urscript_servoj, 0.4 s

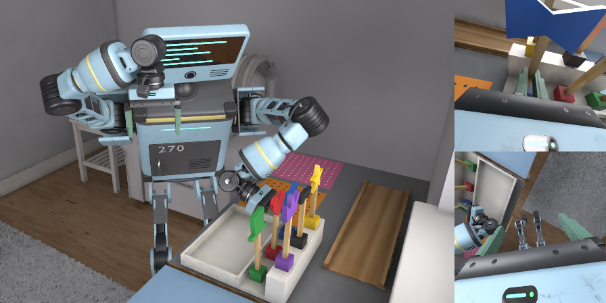R joints 154 22 -80 81 -62 114 -112, 476 -107 372, 0 0 -100, 0 -100 0, 110. L joints 142 22 -134 123 50 -112 151, 519 267 84, 61 71 -34, 76 -65 0, 11. Torso joints 317. Base. Camera 1472 -105 774, -89 17 -42, 18 98 1
servoj([2.6962, 0.3890, -1.3970, 1.4196, -1.0838, 1.9968, -1.9581]) # right
rq_move(0) # right
servoj([2.4743, 0.3827, -2.3308, 2.1453, 0.8795, -1.9543, 2.6426]) # left
rq_move(230) # left
set_torso([0.317])
set_base([0.000, 0.000, 0.0000])

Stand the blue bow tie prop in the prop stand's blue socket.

servoj([2.7006, 0.3743, -1.4098, 1.4218, -1.0758, 1.9789, -1.8521]) # right
rq_move(98) # right
servoj([2.4816, 0.3625, -2.2939, 2.1699, 0.9185, -1.9950, 2.6504]) # left
rq_move(162) # left
set_base([0.000, 0.000, 0.0001])
